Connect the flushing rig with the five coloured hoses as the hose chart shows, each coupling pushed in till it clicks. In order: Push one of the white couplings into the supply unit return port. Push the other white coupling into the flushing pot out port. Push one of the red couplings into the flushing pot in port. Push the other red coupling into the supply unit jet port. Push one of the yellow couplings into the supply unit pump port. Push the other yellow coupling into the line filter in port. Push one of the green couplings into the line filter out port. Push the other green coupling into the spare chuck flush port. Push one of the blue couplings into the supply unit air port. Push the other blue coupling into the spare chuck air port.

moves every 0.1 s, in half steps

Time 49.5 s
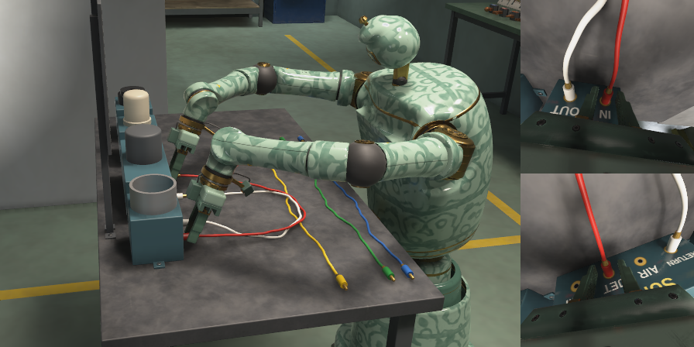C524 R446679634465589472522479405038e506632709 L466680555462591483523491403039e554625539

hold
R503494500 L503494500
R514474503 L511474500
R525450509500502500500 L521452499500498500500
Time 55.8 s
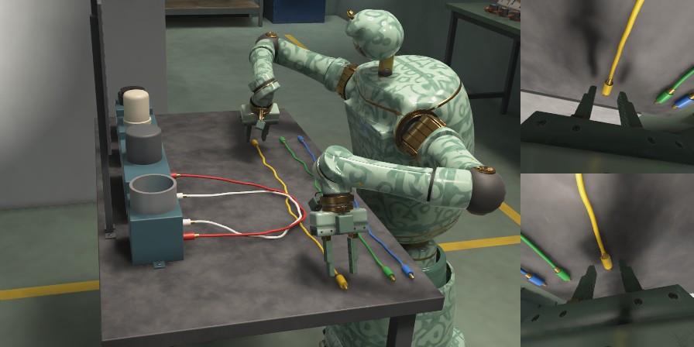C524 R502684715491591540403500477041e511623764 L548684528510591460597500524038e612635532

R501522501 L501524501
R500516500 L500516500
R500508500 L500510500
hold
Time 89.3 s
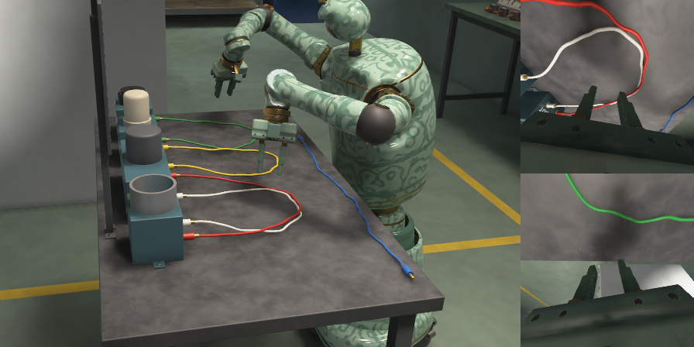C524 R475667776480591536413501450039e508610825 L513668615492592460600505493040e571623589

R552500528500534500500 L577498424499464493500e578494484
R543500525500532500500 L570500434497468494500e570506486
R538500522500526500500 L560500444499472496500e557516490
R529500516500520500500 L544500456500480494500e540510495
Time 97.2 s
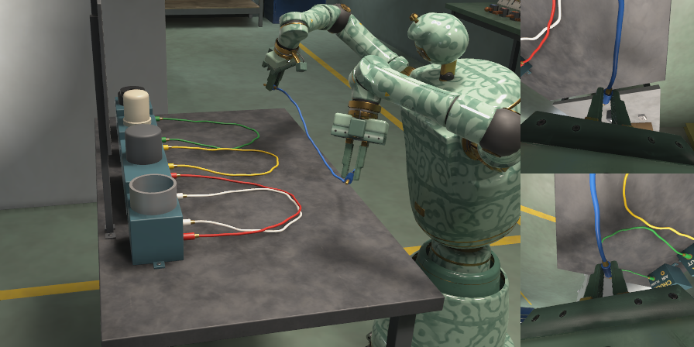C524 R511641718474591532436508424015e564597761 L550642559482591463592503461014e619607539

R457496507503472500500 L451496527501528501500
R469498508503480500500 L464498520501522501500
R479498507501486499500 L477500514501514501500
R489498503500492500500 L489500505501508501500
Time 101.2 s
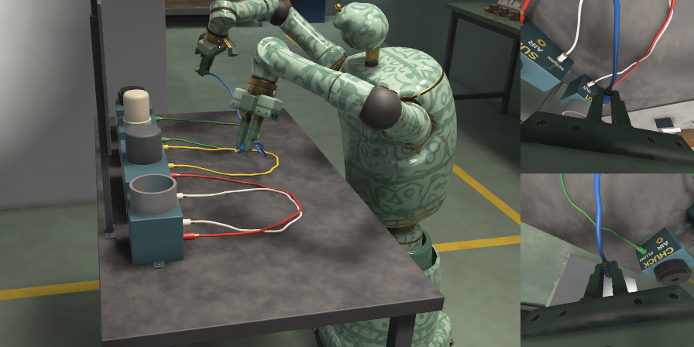C524 R458641750470591529449510414015e520598791 L494642594474591469583504444014e566607571

hold
hold
hold
hold
R499500496501492499500 L497500514500508500500
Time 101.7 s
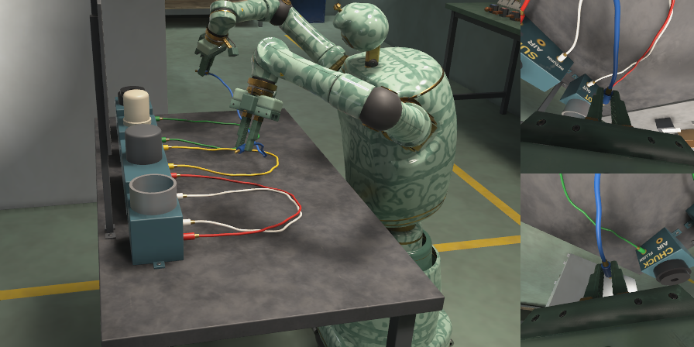C524 R459641750470591529449510414015e520598790 L494642594474591469583504444014e566607571

R496500490501482499500 L489500529500518500500
R492506486501472499500 L482506542501528501500
R491512481504464499500 L476512550501534501500
R486518477504462499500 L470518556501536501500
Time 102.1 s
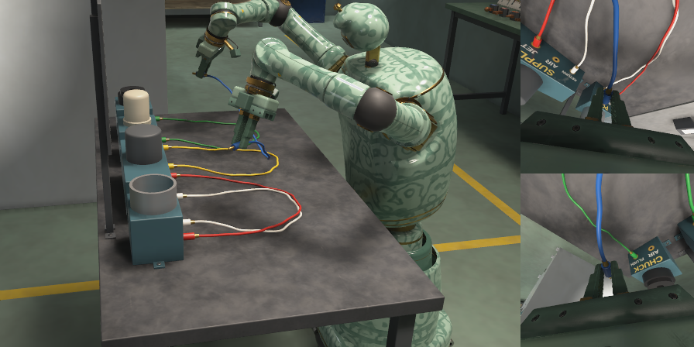C524 R457642747465591525467513406015e519599791 L490644602468591474571505429014e563608572

R481524474504462499500 L466524557501536501500
R474534472504462499500 L460532557503536503500
R468544469504462499500 L455542554503538503500
R461558465503462500500 L445556549503536500500
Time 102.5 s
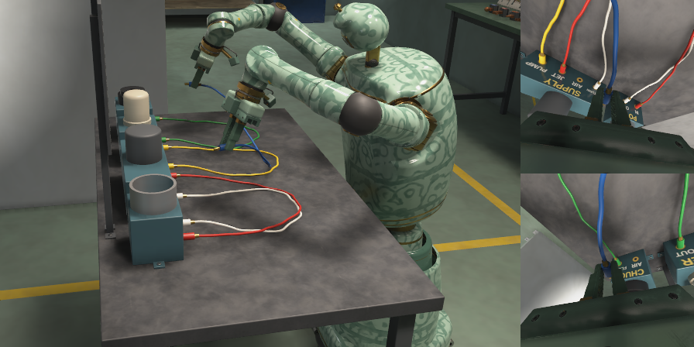C524 R451650741461590518495517402015e515603789 L482651614462591485549506413014e556613575

R456570462501466501500 L438568545503532500500
R451582463501470501500 L434580538503528503500
R451586466501476501500 L437584527503522503500
R457578472501484501500 L446576516501516501500
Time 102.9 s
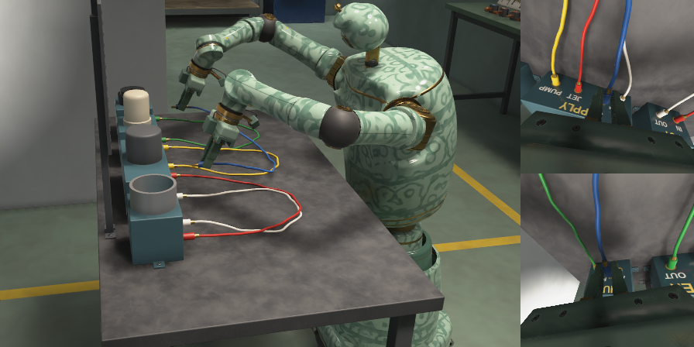C524 R440667733457590510517519403015e508612784 L468668622460591494530507405014e546622580

R465566478501488501500 L453564509500510503500
R474550484 L466550505500506503500
R482534490500496503500 L477536502501504501500
R490516495 L489518500
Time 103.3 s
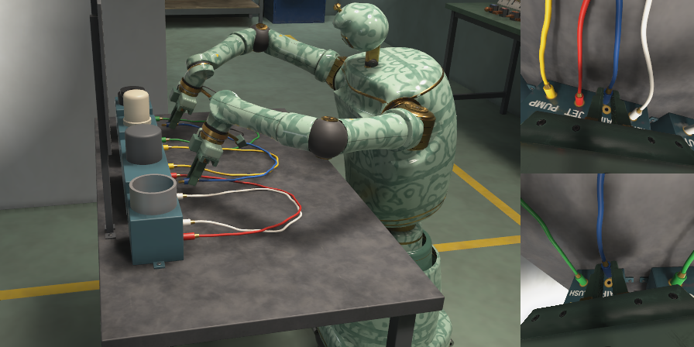C524 R434679729456589509523520405015e503618780 L460679624459591497524508403014e541630583

R499504499
hold
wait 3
R501498501
hold
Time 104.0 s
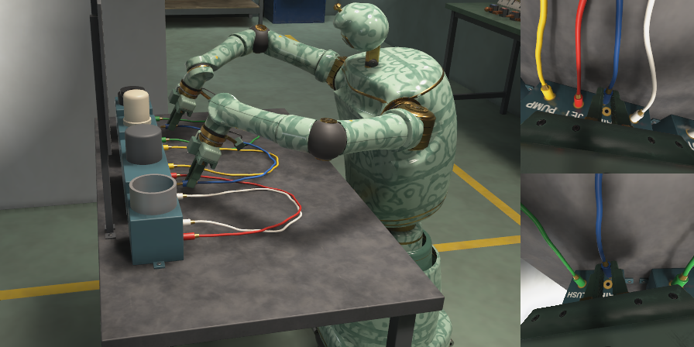C524 R433679729456589508523520405015e503619780 L459680624459591497524508403014e541630584

hold
R500498500
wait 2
R501498501
R496496504 L497498494499500501500
R484494507500500497500 L489498486
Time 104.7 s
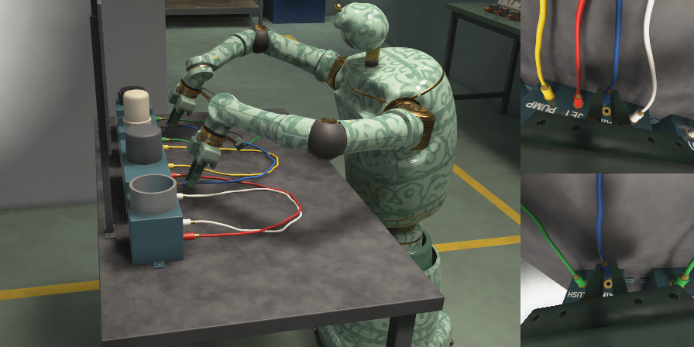C524 R433679729456589508523520405015e503619780 L459680623459591497524508403014e541630584

R479496507 L486498483500500503500
R480498505500500500500 L486500485
R487496504 L490498490
L497498497499500501500
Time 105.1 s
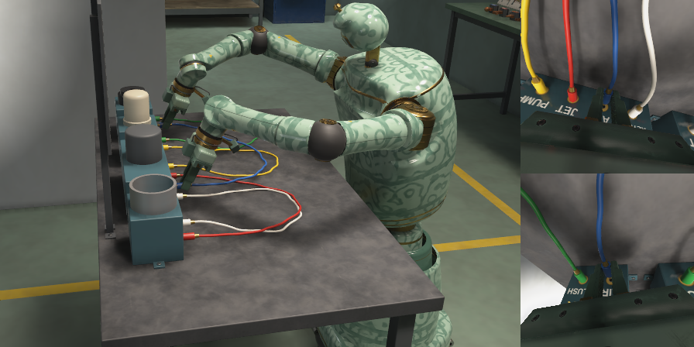C524 R429679730457590508523520405015e502620778 L456680620458591497524508403014e541631584

L500498500
hold
hold
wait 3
R496498498 L497498500
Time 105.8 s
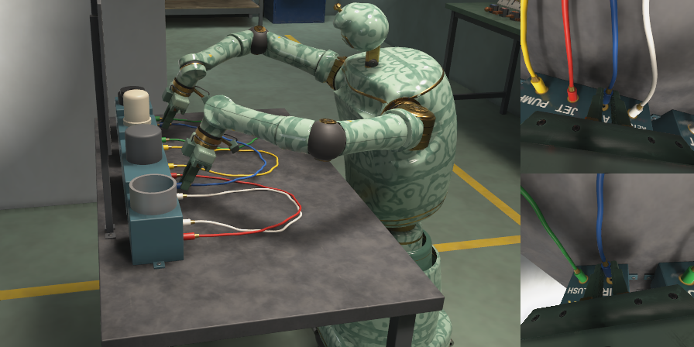C524 R428679731457590508523520405015e502620778 L456680620457590496524507403014e541631584

R490500495 L490498498
R486500494 L486498497
R485498495 L483498497
R483498497 L482498495
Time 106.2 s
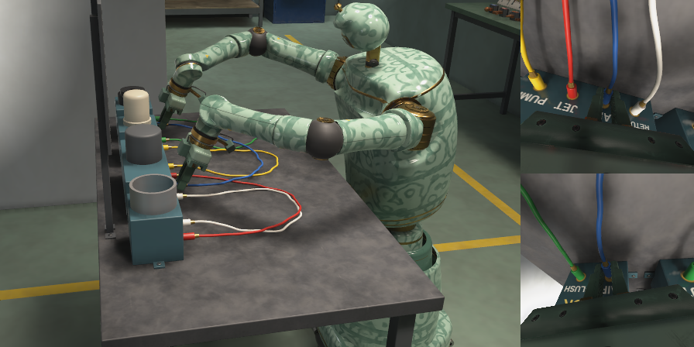C524 R426679730457590509523520405015e501620775 L453680619458591496524507403014e539631586

R478498494 L476498495
R472498494 L473498495
R471498492 L469500494
R471500492 L469500494
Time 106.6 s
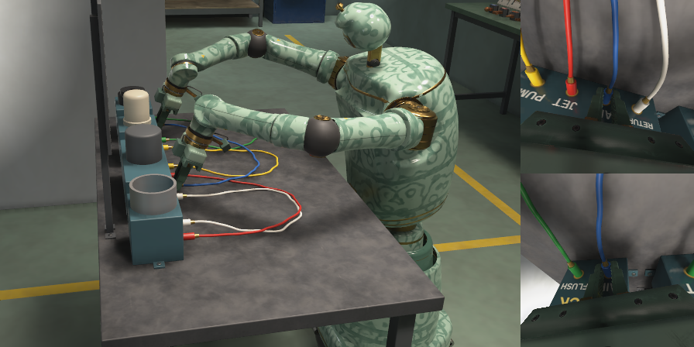C524 R423679729458590509523520405015e500621771 L451680619459591497525507403015e537631589

hold
hold
R490498498 L490500498
R501498501 L501500501
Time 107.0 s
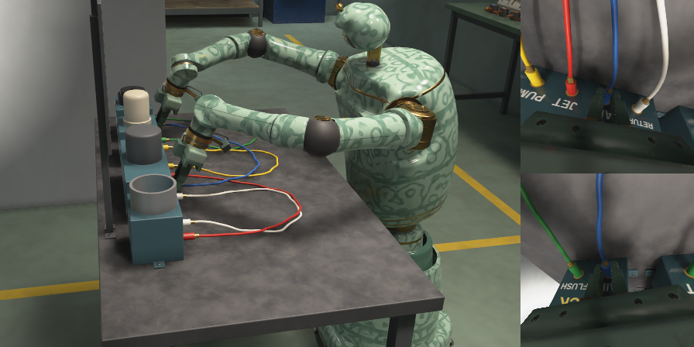C524 R423679729458590509523520405015e500621771 L451680619458591496524507403014e537631588

R504498502 L504500502
R503498500
L501498501
hold
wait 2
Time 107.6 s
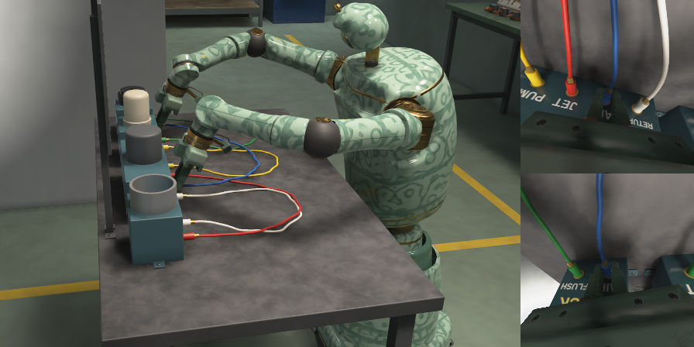C524 R423679729457590508523520405015e500621773 L451680619457590496524507403014e538631587

R500498500 L500498500
R499498499500500500523 L497498500500502500524
hold
L500500500500500500500
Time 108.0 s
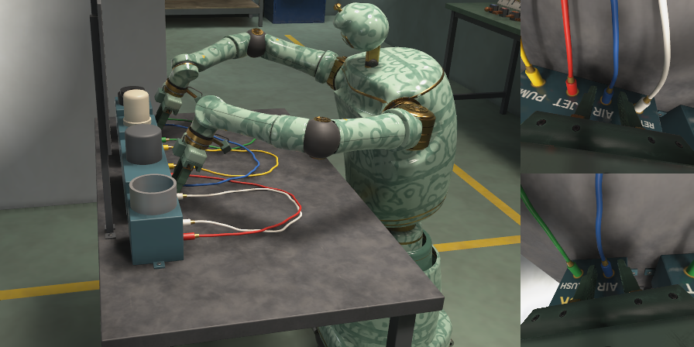C524 R423679729457590508523520405038e500621773 L450680619457590497523507403038e538631587

hold
R501494501 L503494500
R508476503 L507476502
R517454506500500500507 L518454502500500500506
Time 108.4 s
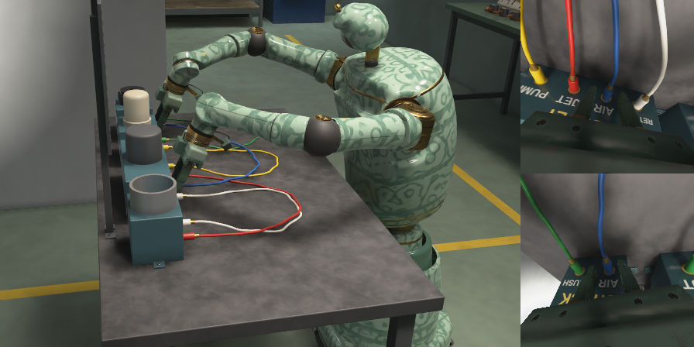C524 R424676729457590508523520405038e501620773 L451677619457590496523507403038e538630587

R534432515497500500500 L537432501
R546422525493500498517 L555422497499500499511e530460474
R560428537489500497500 L572428495496500498500e542460466
R570438544487500495512 L582438491494500497512e549462462
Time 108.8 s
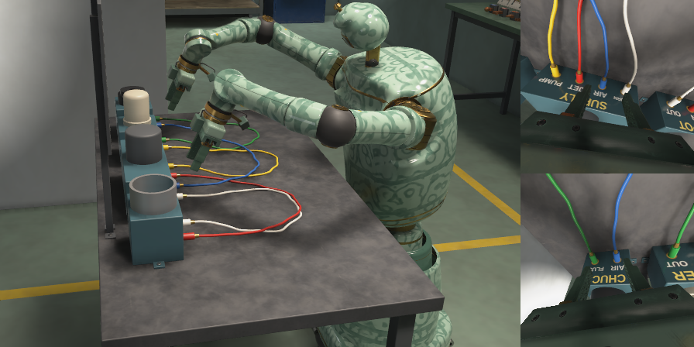C524 R433662734457590504524515404056e507612784 L462663618457590495523506403056e545621581

R572446547486500497500 L587446487494500497500e550466463
R571450546486500497508 L587450487496500496508
R564452541487502495500 L580452488496500496500
R556460535489502494504 L568460490496500496504
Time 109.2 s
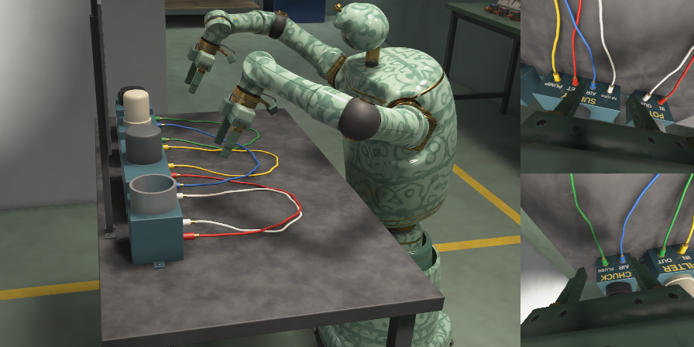C524 R449650744459591494523504403080e519611799 L481651615459591492523502403080e556615574

R540472528492500497500 L550472491496498496500
R529480519494500497500 L536480494
R517488512 L520488498
hold
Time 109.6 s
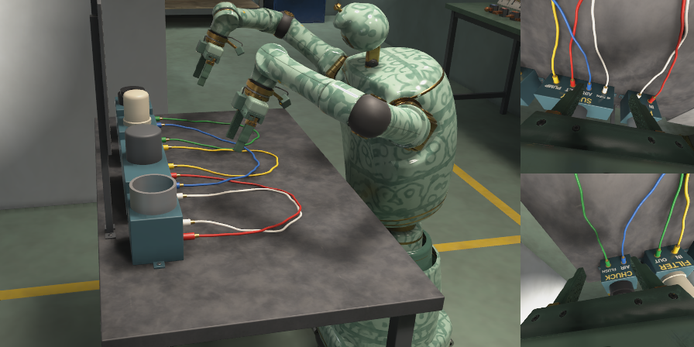C524 R455646748460591490524500403080e524612805 L488647614460591490524500403080e561612572

hold
hold
hold
hold
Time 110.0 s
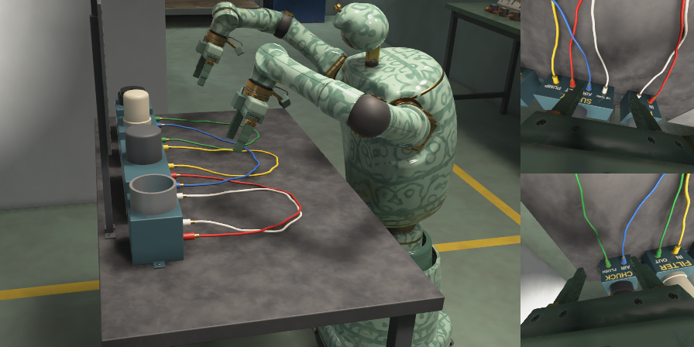C524 R454646748460591491524500403080e524612805 L487648614461591490524500403080e561612572

hold
hold
hold
hold
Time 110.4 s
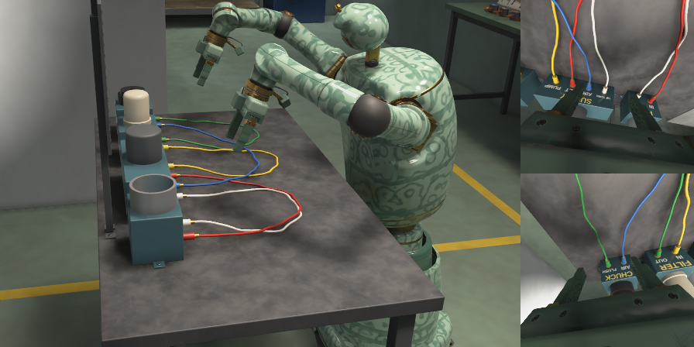C524 R454646748460591491524500403080e524612805 L487648614461591490524500403080e561612572

done
